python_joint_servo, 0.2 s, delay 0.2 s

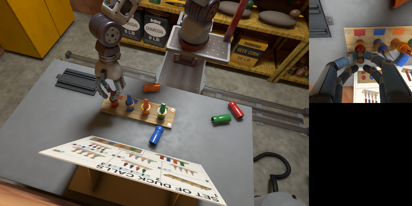R joints 29 28 103 11 39 -128, 819 -259 975, 23 2 -97, -1 100 2, 11, tips 18 -13 146, 18 14 147, -18 13 146, -18 -13 146. Torso joints 399. Camera 1188 -26 1583, -52 -8 -85, -26 96 6
arm.servo_j([0.505, 0.485, 1.795, 0.200, 0.679, -2.228])
arm.gripper.move(0.011)
arm.move_thumb(0.018, -0.013, 0.146)
arm.move_index(0.018, 0.014, 0.147)
arm.move_middle(-0.018, 0.013, 0.146)
arm.move_ring(-0.018, -0.013, 0.146)
torso.move(0.399)

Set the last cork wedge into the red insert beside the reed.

arm.servo_j([0.506, 0.494, 1.796, 0.207, 0.674, -2.238])
arm.gripper.move(0.013)
arm.move_thumb(0.018, -0.014, 0.146)
arm.move_index(0.018, 0.015, 0.147)
